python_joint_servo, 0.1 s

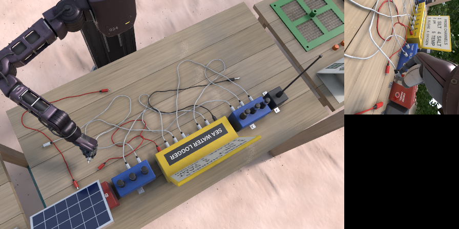R joints 79 80 -95 107 70 -29 -38, 511 -347 85, 50 -36 -79, 50 86 -8, 3, tips 15 28 104, 14 49 106, 6 38 53, -8 35 47, -18 35 43. Torso joints 637. Base. Camera 814 -220 1231, -24 20 -95, 50 87 6
arm.servo_j([1.374, 1.403, -1.650, 1.866, 1.222, -0.511, -0.661])
arm.gripper.move(0.003)
arm.move_thumb(0.015, 0.028, 0.104)
arm.move_index(0.014, 0.049, 0.106)
arm.move_middle(0.006, 0.038, 0.053)
arm.move_ring(-0.008, 0.035, 0.047)
arm.move_little(-0.018, 0.035, 0.043)
torso.move(0.637)
base.move(0.000, 0.000, 0.000)

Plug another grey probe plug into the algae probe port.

arm.servo_j([1.365, 1.285, -1.615, 1.690, 1.855, -0.524, -1.427])
arm.gripper.move(0.000)
arm.move_thumb(0.016, 0.051, 0.094)
arm.move_index(0.018, 0.024, 0.094)
arm.move_ring(-0.009, 0.036, 0.047)
